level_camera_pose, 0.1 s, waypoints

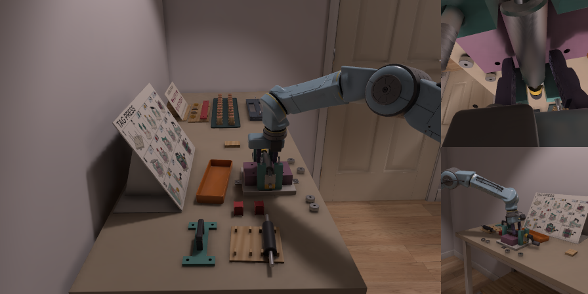R 150 455 914, 0 98 20, -100 -1 1, 37. Base. Camera 529, -1 41 91, 100 3 0
R537614479500598520400499501037 B500500500

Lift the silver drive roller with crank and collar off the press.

R537614479500598520400499502000
